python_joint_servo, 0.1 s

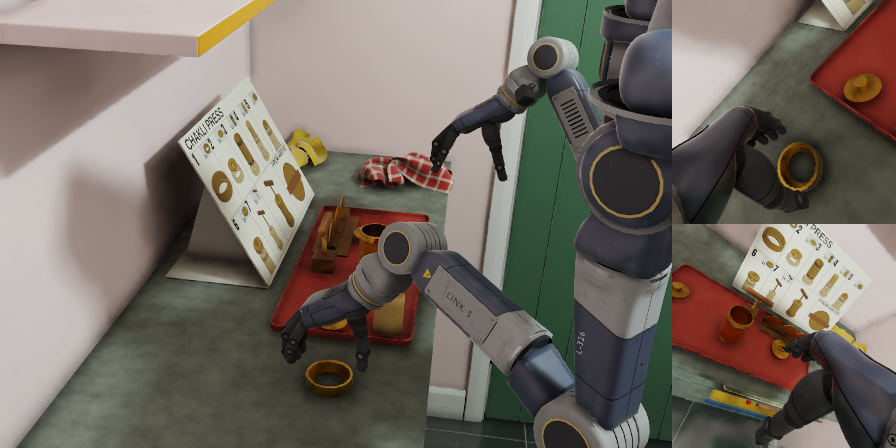R joints 96 18 -47 129 41 -107 -22, 325 -370 1002, 0 0 -100, 100 0 0, 96, tips 15 -12 123, 21 106 124, 4 106 125, -13 107 122, -28 104 102. L joints -23 4 -9 101 -18 -73 30, 437 39 849, 0 0 -100, -100 5 0, 80, tips 15 1 124, 21 -94 126, 4 -94 125, -13 -95 122, -27 -93 107. Torso joints 638. Base. Camera 141 925 1511, 28 -85 -44, -94 -33 3
right.servo_j([1.678, 0.319, -0.829, 2.249, 0.722, -1.859, -0.387])
right.gripper.move(0.096)
right.move_thumb(0.015, -0.012, 0.123)
right.move_index(0.021, 0.106, 0.124)
right.move_middle(0.004, 0.106, 0.125)
right.move_ring(-0.013, 0.107, 0.122)
right.move_little(-0.028, 0.104, 0.102)
left.servo_j([-0.407, 0.071, -0.156, 1.767, -0.307, -1.270, 0.527])
left.gripper.move(0.080)
left.move_thumb(0.015, 0.001, 0.124)
left.move_index(0.021, -0.094, 0.126)
left.move_middle(0.004, -0.094, 0.125)
left.move_ring(-0.013, -0.095, 0.122)
left.move_little(-0.027, -0.093, 0.107)
torso.move(0.638)
base.move(0.000, 0.000, 0.000)

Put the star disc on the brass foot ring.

left.servo_j([-0.408, 0.112, -0.158, 1.832, -0.293, -1.374, 0.498])
left.gripper.move(0.081)
left.move_index(0.021, -0.095, 0.126)
